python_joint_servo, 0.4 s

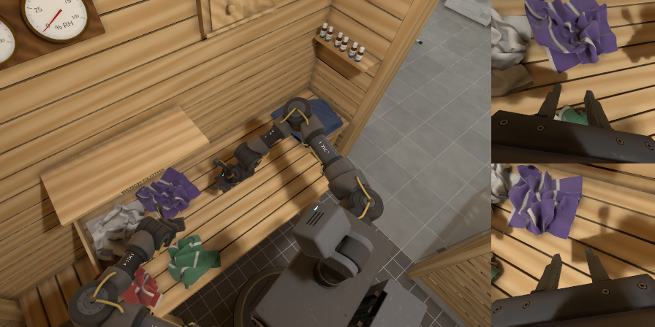R joints 98 28 -117 112 -44 -31 -40, 588 -125 103, 54 25 -81, 42 -91 0, 40. L joints 99 28 -112 108 -48 -17 -50, 582 120 116, 39 -29 -87, -58 -81 0, 40. Torso joints 720. Base. Camera 122 238 1189, 34 -41 -85, -75 -66 2
right.servo_j([1.706, 0.485, -2.035, 1.948, -0.769, -0.549, -0.695])
right.gripper.move(0.040)
left.servo_j([1.725, 0.495, -1.960, 1.882, -0.844, -0.302, -0.877])
left.gripper.move(0.040)
torso.move(0.720)
base.move(0.000, 0.000, 0.000)

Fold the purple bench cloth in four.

right.servo_j([1.615, 0.432, -2.038, 1.781, -0.632, -0.497, -0.907])
right.gripper.move(0.036)
left.servo_j([1.615, 0.512, -1.978, 1.725, -0.648, -0.276, -1.165])
left.gripper.move(0.036)
torso.move(0.721)
